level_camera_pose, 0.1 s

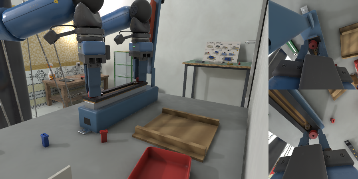R -108 116 436, 0 100 0, 43 0 -90, 32. L 21 116 626, 0 100 0, 43 0 -90, 31. Base. Camera 224, 0 25 97, 100 -1 0
R473529359500600500543500410032 L505529407500600500543500410031 B500500500

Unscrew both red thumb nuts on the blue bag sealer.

R473529359500600500496500400032 L505529407500600500495500400031
